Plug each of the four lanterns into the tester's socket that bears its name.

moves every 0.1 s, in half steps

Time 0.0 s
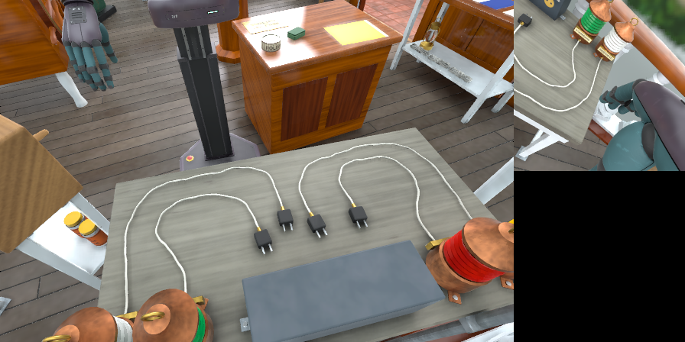C551 R409581395500600500520500402096t515488623i521606624m504606625r487607622l472604602e433462467

R499498503
B502503500
B509509500
R503500501 B518518500
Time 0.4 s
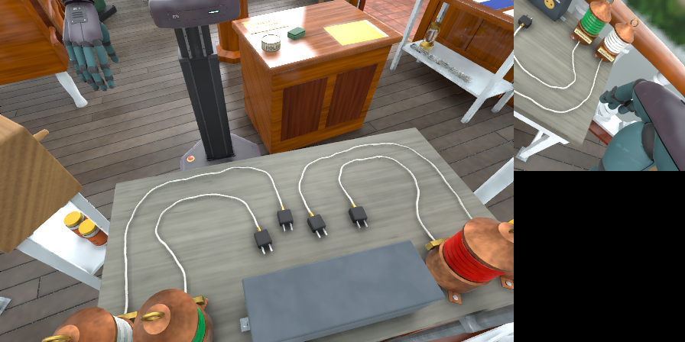C551 R410580395500600500520500402096t515488623i521606624m504606625r487607622l472604602e435462466

B527527500
B534536500
B539542500
B543546500
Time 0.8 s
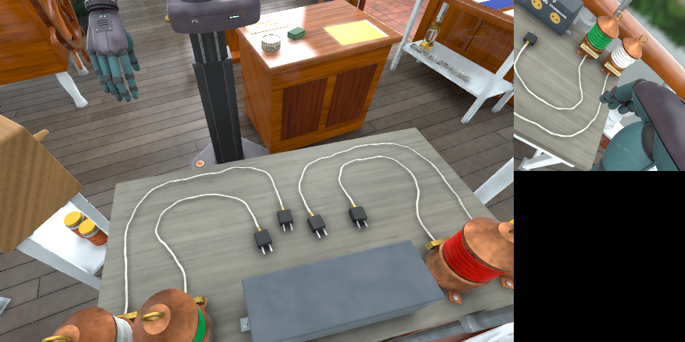C551 R430581383500600500520500402096t515488623i521606624m504606625r487607622l472604602e451461456

B545547500
B546548499
B544546499
B541542500
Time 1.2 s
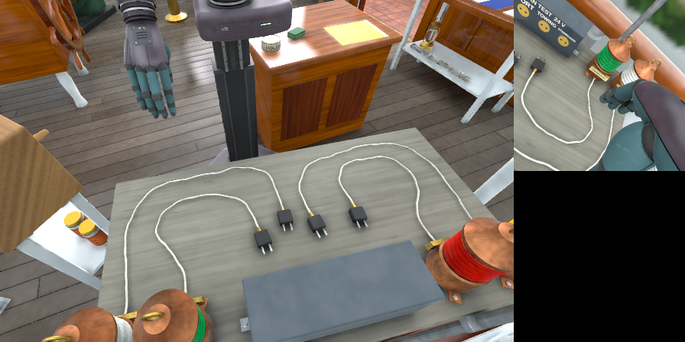C551 R450581370500600500520500402096t515488623i521606624m504606625r487607622l472604602e474462441

B535537500
B529530500
B521522500
B512513500
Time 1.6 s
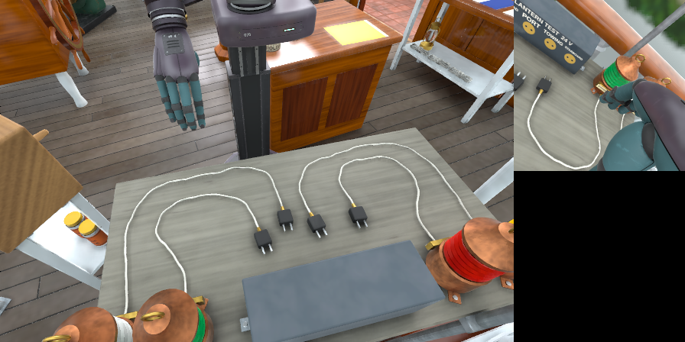C551 R467581359500600500520500402096t515488623i521606624m504606625r487607622l472604602e490461432

hold
hold
hold
hold
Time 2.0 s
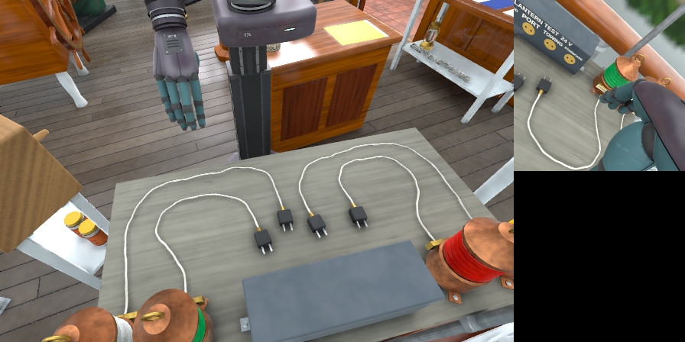C551 R466581360500600500520500402096t515488623i521606624m504606625r487607622l472604602e491461431

hold
hold
hold
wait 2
Ri501500500r500495501
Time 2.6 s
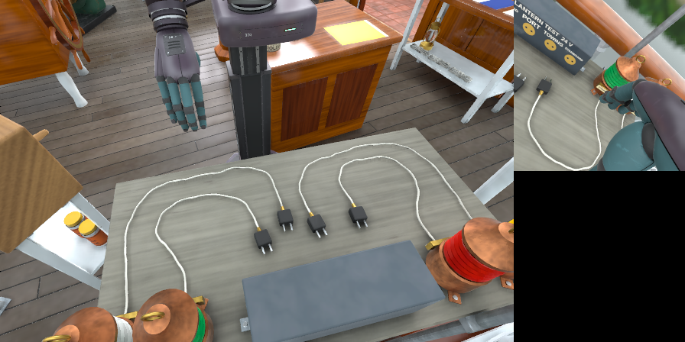C551 R467581359500600500520500402096t515488623i521606624m504606625r487607622l472604602e491462431

Rm501500500r500472499l501485506
Ri502500500m502500500r501440477l505454502
Rr502441452l507437478
Rr505466447l506453454
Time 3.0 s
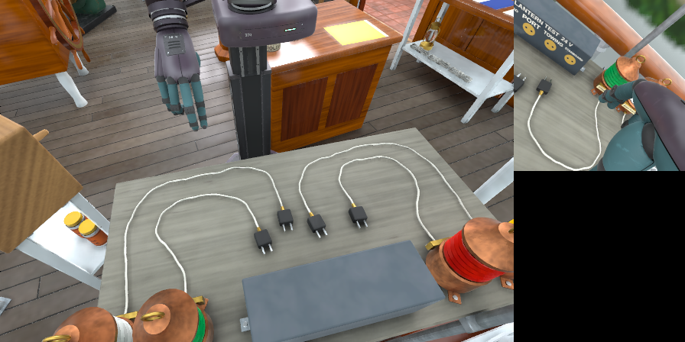C551 R467581359500600500520500402096t515488623i523605624m506606625r488548600l474558604e491462431

Rr503492468l504481457
Rr500500492l500500479
Rr500500498l500501493
R503506497499506498500t500509501i501488501m500491500r499500498
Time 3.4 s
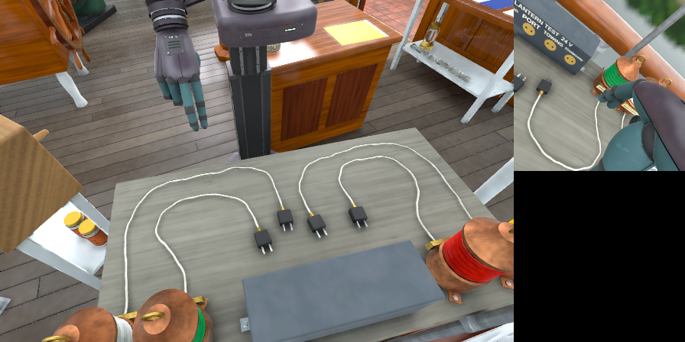C551 R467581359500600500520500402096t515488623i523606624m506606625r491540569l478539562e491462431

R512524486498520496500t500512501i501485501m500488500l501500498
R522544475495534493500t500513501i500487500m500488500
R528556469494542492500t500512500i500489500m500488500
R528560469494546492500t500513500i500495500m500488500
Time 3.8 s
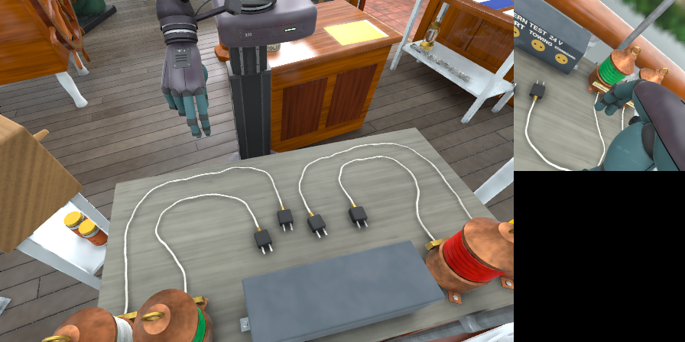C551 R470587355503600498504498400073t515502624i524589625m506592625r490540567l479539560e491464426

R528560469496546491500t500505500i500495500m500489500
R528560469496546491500t500505500i500496500m501495500
R528558469494546492500t500503500i500498500r500500499
R525558468492548492500t501517499i499492500m500494499r500500498l500500498
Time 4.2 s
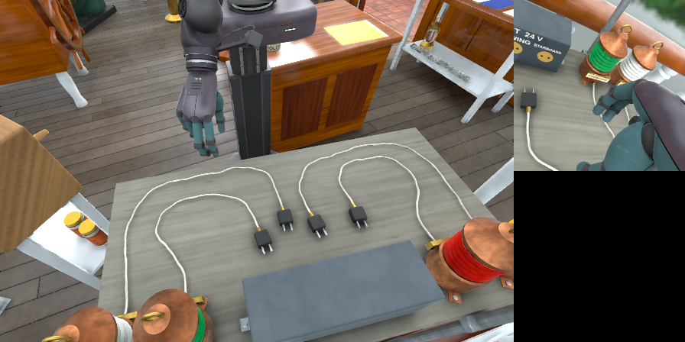C551 R475596350507600495480497402058t515510624i524583625m506582625r490540567l479539560e499470413

R525556468492548492500t500503500i500498500m500498500r500500499l500500499
R527558467492548490500t500498500m499500500l500500501
R527558467493548490500m500503500l500500501
R530558468493546490500
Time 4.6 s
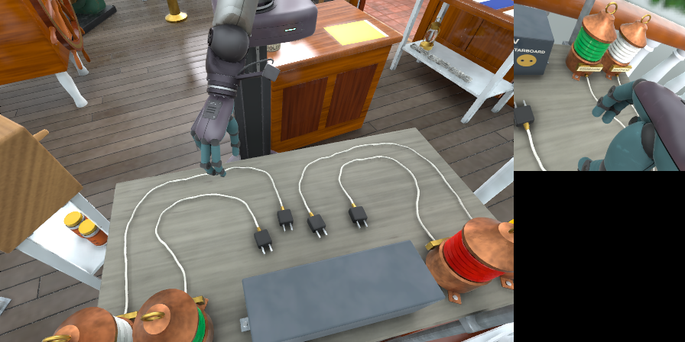C551 R481608343511599488450495414052t515513624i524581625m506581625r490540566l478539560e516481403

R530558468494546492500i500501500
R528558469494546492500
R530558468494546492500
R527558467494546492500
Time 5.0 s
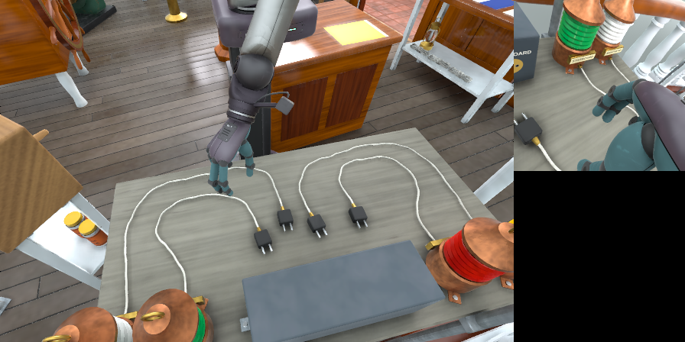C551 R486618337512598481428496431054t515512624i524581625m506582625r490540566l478539559e532495398

R530560468494546492500
R527558467494548492500
R530558468494548492500
R530558468494542492500
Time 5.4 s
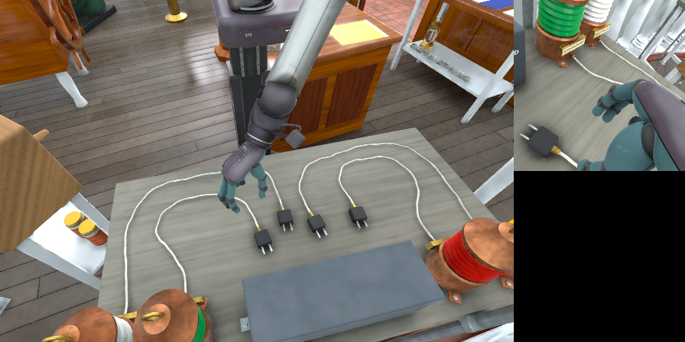C551 R491629330511596475411498454054t515512624i524581625m506582625r490540566l478539559e549513398

R530558468495526493500
R523550473498512496500
R512530482
R504512494500502500500
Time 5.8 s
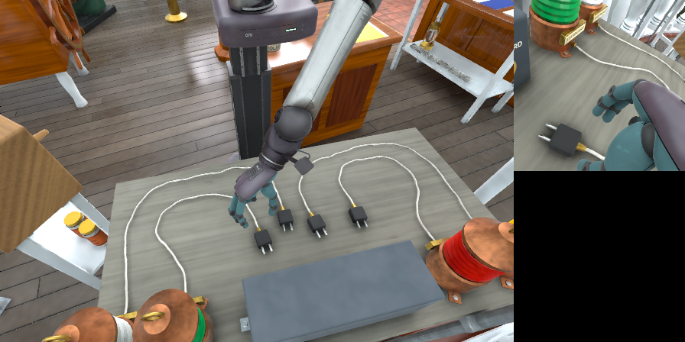C551 R496638325510596472406500465054t515512624i524581625m506582625r490540566l478539559e556527400

hold
hold
hold
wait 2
R494498502
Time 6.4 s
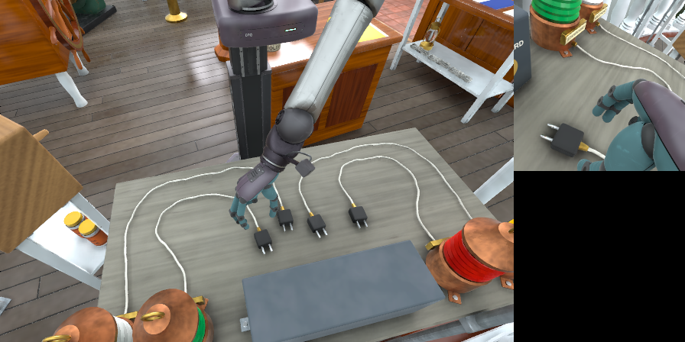C551 R496638325510596472406500466054t515512624i524581625m506582625r490540566l478539559e557528400

hold
R494498502
hold
hold
R506514484503500501500
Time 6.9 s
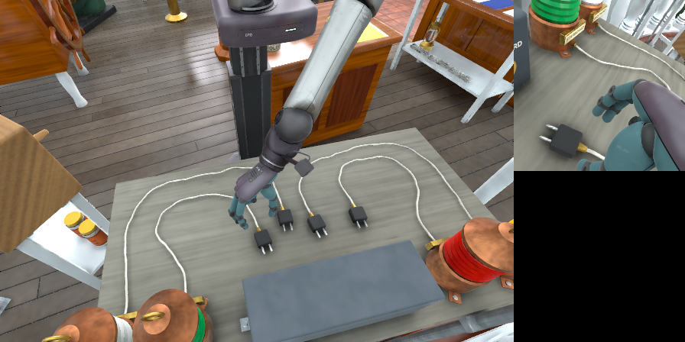C551 R496638325510596472406500466054t515512624i524581625m506582625r490540566l478539559e556528400

R513532469507500501500e503550492
R517550463508500503500e502570488
R512556471507502501500
R506550484
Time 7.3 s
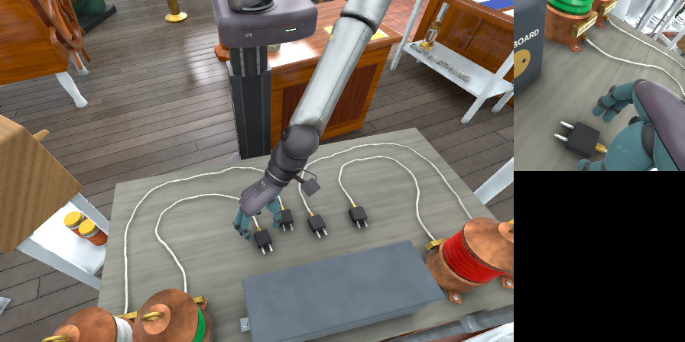C551 R498645320509597476406500466054t515512624i524581625m506582625r490540566l478539559e557537398

R503538492
R499524498
hold
hold
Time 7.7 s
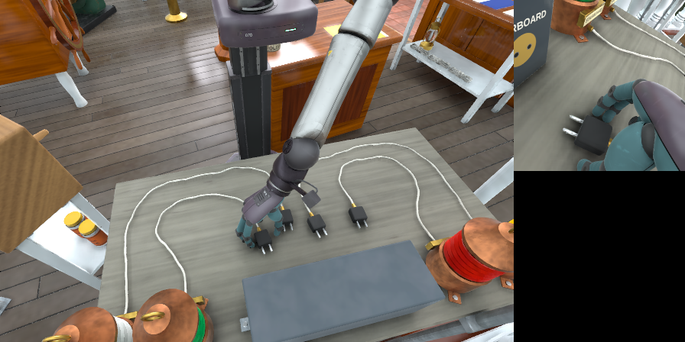C551 R499651319509597477406500467054t515512624i524581625m506582625r490540566l478539559e556543398

hold
R498498501t500506500i500494500m500494500
Rt500512500i500488500m500488500
Rt500512500i500488500m500488500
Rt500511500i500488500m500488500
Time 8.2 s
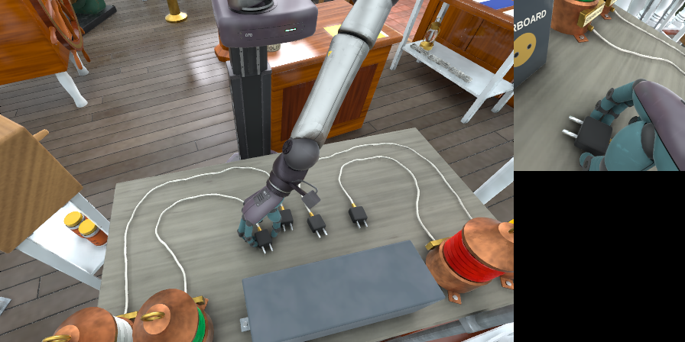C551 R499651319509597477406500467035t515522624i524571626m506572625r490540566l478539559e556543397

Ri500495500m500493500
Rt501514497i499494498m500495498r500501499l501500499
Rt503530489i498487495m499488494r500500497l501500497
Rt505542481i497480493m499482491
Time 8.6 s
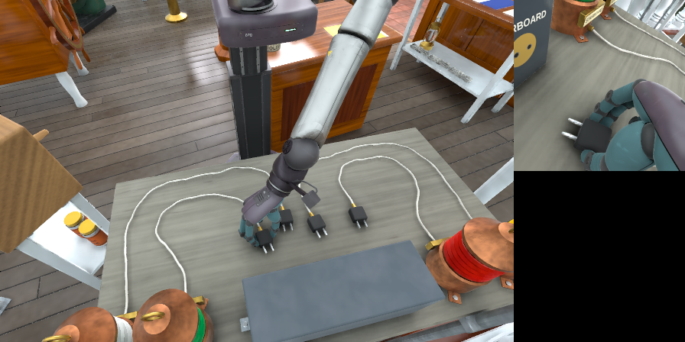C551 R499651319509597477406500467030t515524624i524569625m506569625r490540565l479539558e556543397

R498496501t504539482r500500497
R497480499t504539482i497476492m499479491r500500497l501500498
R496460495500502500500t504538483l501501498
R496440480500508500500i498476492r500500497l500501498
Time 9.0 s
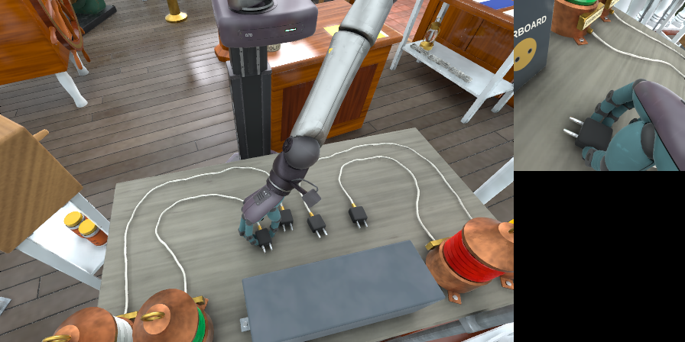C551 R499648318509597477406500467027t516527624i522569625m505568625r490540561l479540555e556540398

R495432463500514500500r500501497l500500498
R496446443500518500500
R493468431501518502500r500501498l500501498
R493488436501514502500
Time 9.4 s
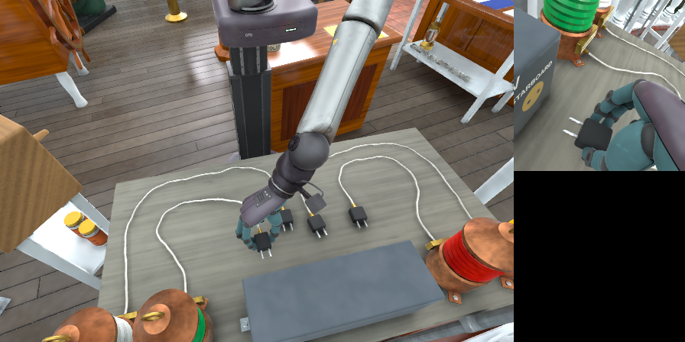C551 R498639310506597476403500476027t516526624i523568625m505568625r490541558l479540553e555540396

R493496448
R497498471t503539482r500501499l500501498
R497500488
hold
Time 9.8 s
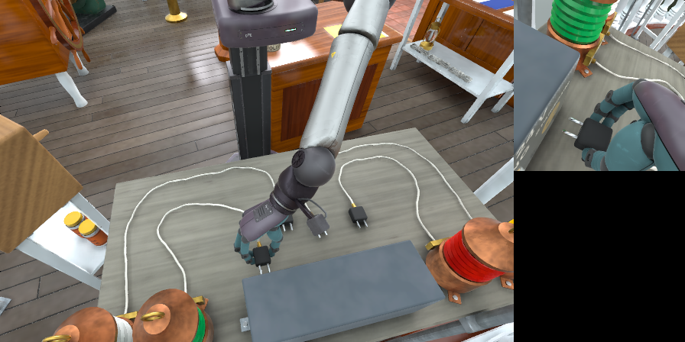C551 R498639303505597476402500479028t515526624i523568625m505568625r490541557l478542551e552544393

Rr499501499
hold
R498498501
R500498489
R503496477
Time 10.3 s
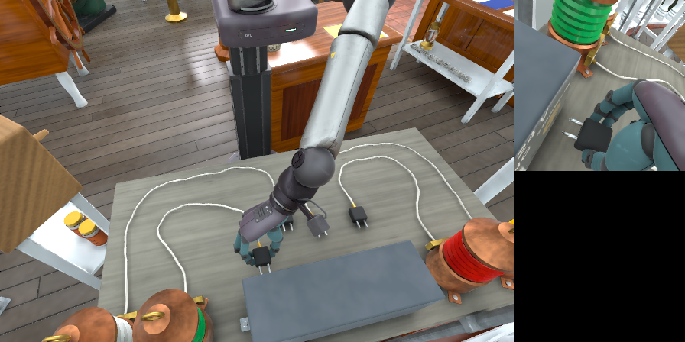C551 R498639302505597476402500479029t515524624i523568625m505569625r490542556l478542551e552544393

R504496472
R503498477
R502498484
R501500487
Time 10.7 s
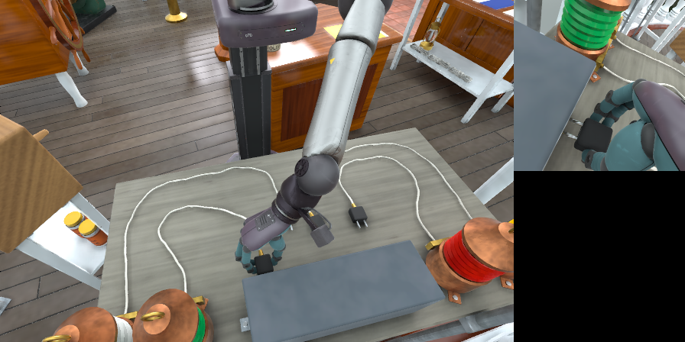C551 R498638297505597476402500479029t515524624i523568625m505569625r490542556l478542551e549546391

R503498486498502501500
R506498484
R513498479
R520496474
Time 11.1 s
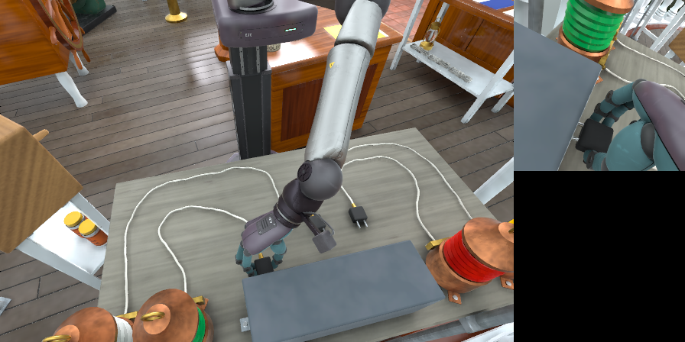C551 R499639296504597476402499481029t512525624i523568625m505570625r490542556l478542551e548548390

R524496470
R527496471
R532496467
R535496464
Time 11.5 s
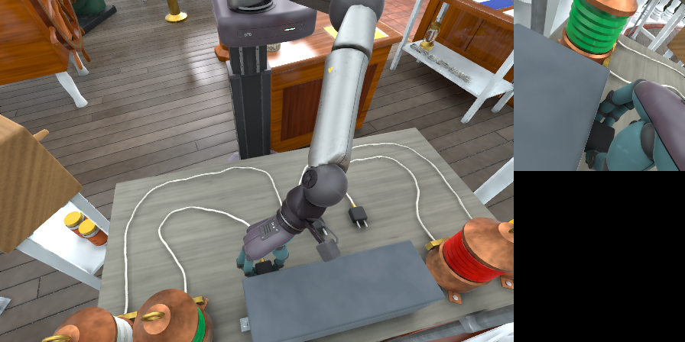C551 R500638293503597477402498483029t510526623i522569625m504571625r490542556l478542551e546550389

R536496463
R534496468
hold
hold
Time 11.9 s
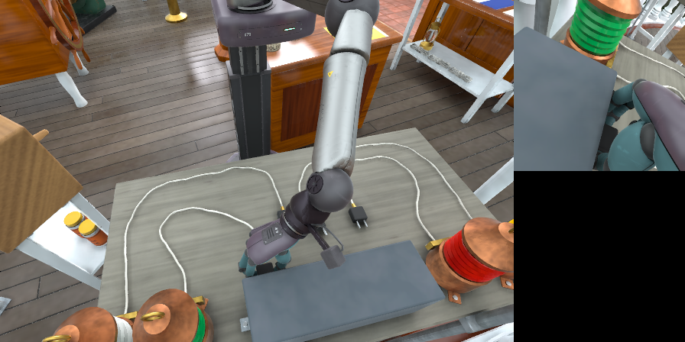C551 R501638291502597477401498484029t507527623i522571626m504572625r490542556l478542551e544552388

hold
R518498486t509530489i499481495m501482494r500501500
R506498498t503511498i500493499m501493499r500501500
R496498506t500499500i500501500m500501500r500499500
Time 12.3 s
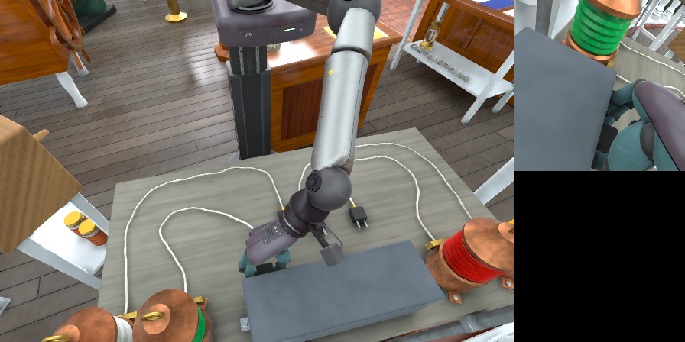C551 R501638292503597476402498482031t507527623i521572626m504573626r490543556l478542551e545551389

R490500513t500497500i500503500m500503500r500499500
R489498511t500495500i500504500m500504500
R492490512t504483500i501512499m501513499r500499504l500498504
R496464521t506485500i502509499m501509499l500499503
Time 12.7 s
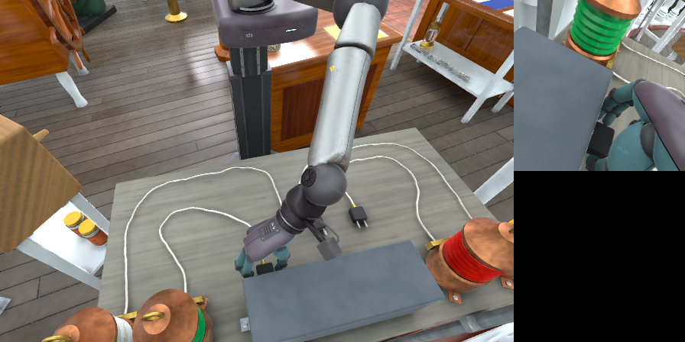C551 R500638293504597475402499480050t509516623i522581626m504582626r490541558l478541552e547548389

R507444536t506491501i502504500m502503500r500499507l501498506
R535440557t504499501m501498500l501499503
R565454572499500498500i501498500r500500504l500500502
R590474579497502499500l500500502
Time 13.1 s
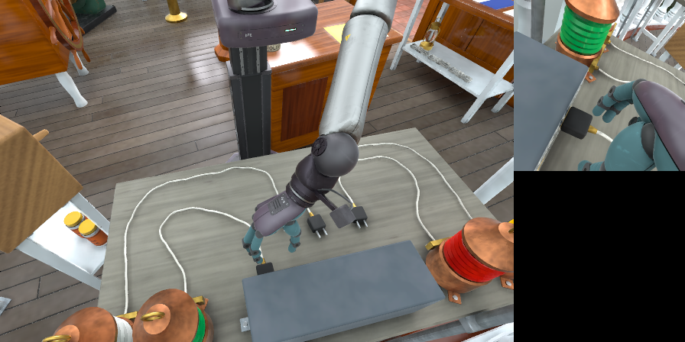C551 R507629303505597475402499480055t514512624i524582626m506582625r490541564l478540556e555539396

R601490581497504499500r500500502l501499502
R605502579l501499503e570504588
R607504579497504499500e564508590
R607506579e558510591
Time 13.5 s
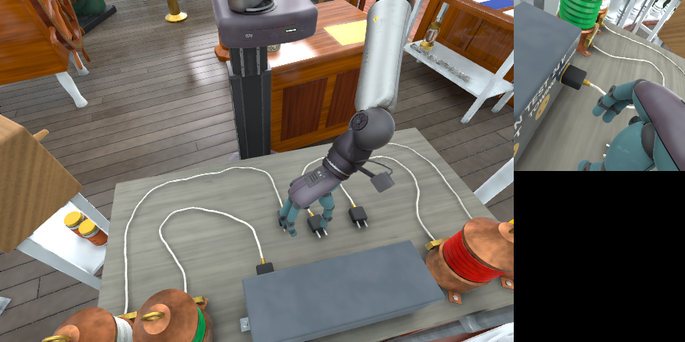C551 R526629316504596473402499482055t514512624i524581625m506582625r490540566l479539559e567537412

R607506579497504499500e551510589
R607514579e544514588
R604522578499504498500e537522582
R601530575499504498500
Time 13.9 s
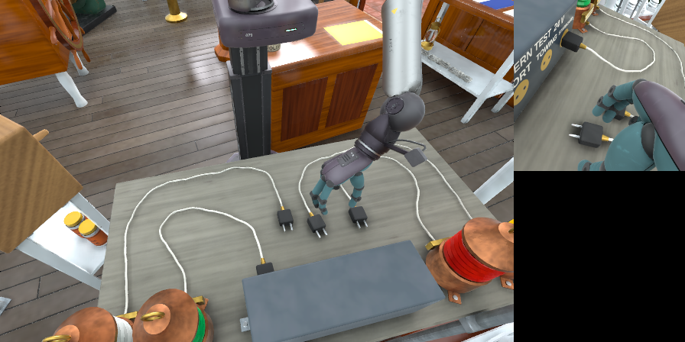C551 R545631330504596471401500484055t514512624i524581625m506582625r490540566l479539560e576540427

R597536570
R581536559497502499500
R563530547
R536516528
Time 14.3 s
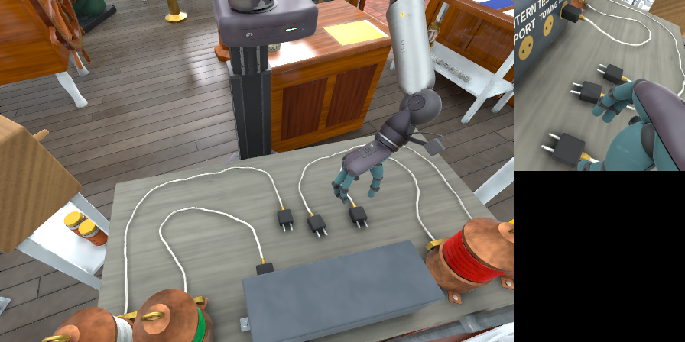C551 R559637339504595470401500486055t514512624i524581625m506582625r490540566l479539560e579545438

R515506515
hold
hold
hold
R502516484504500500500
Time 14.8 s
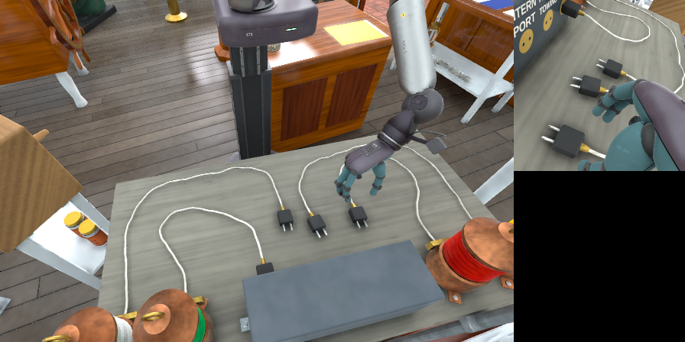C551 R560638340504595470401500485055t514512624i524581625m506582625r490540566l479539560e580545439

R504534468509500501500
R504552464512500502500
R503556471
R502550484504498500500
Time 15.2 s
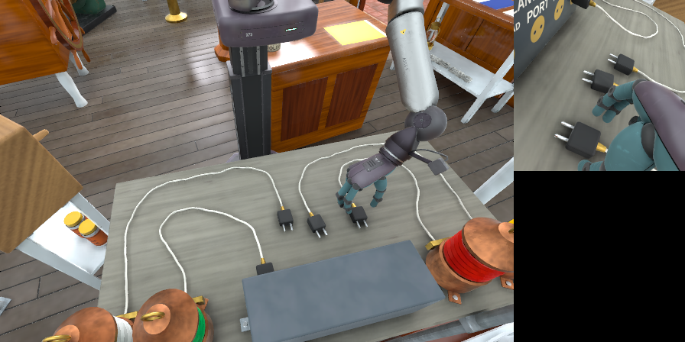C551 R561646335503597475401500486055t514512624i524581625m506582625r490540566l479539560e577551431

R501538493
R499522498
hold
hold
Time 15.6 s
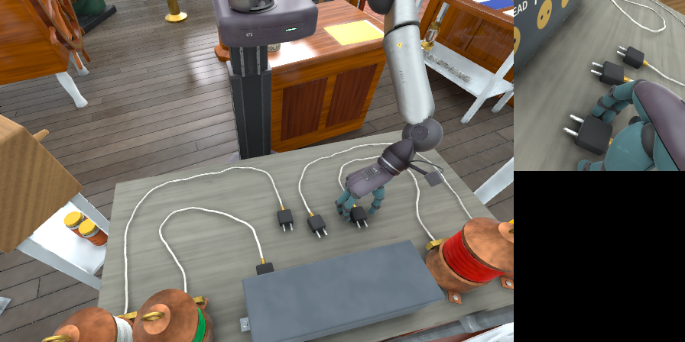C551 R561651334504597476401500485055t514512624i524581625m506582625r490540566l479539560e575555428

Rm501500500
hold
Rm501499500
hold
hold
R498496501
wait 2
R498498501
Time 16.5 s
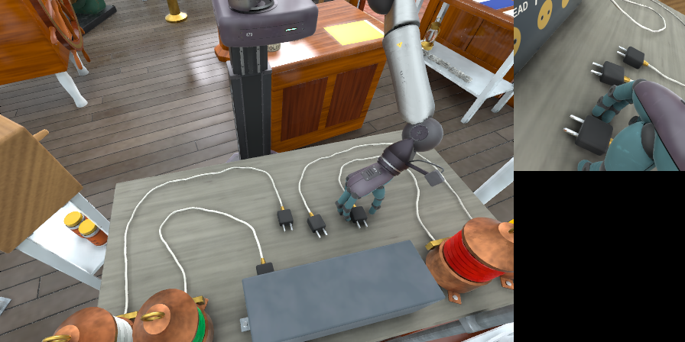C551 R562651334504597476401500485054t514512624i524581625m507581625r490540566l479539560e575555428

hold
hold
Rt501512500i500488500m499488500
hold
Rt500511500i500488500m500488500
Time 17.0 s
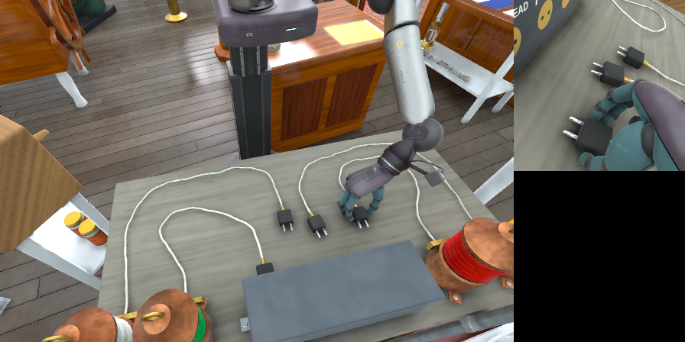C551 R561651334504597476401500485035t515521624i524571625m506571626r490540566l479539560e575555428

Rt500510500i500492500
Rt500505499i499497499m500497499
Rt502522494i498490497m499490496r500500498l500501498
Rt504536485i497483494m499482492r500500497l501500497
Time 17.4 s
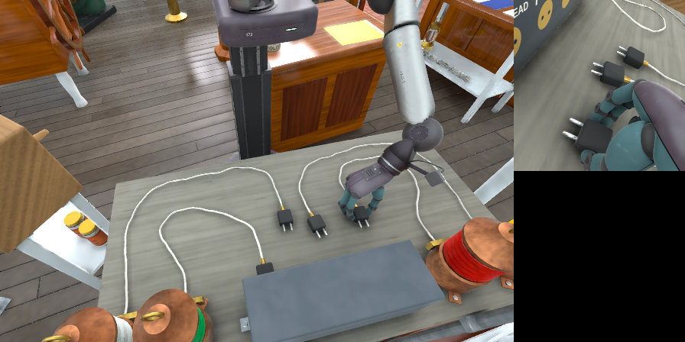C551 R562651334504597476401500485031t515523625i523569625m506569625r490541565l479539559e575555428

Rt505540482i498480493m499480491l501500497
R496488502t505540482i498477492m499478490r500500497l501501497
R493472499t504538483r500500497l501500497
R484452492l500500498
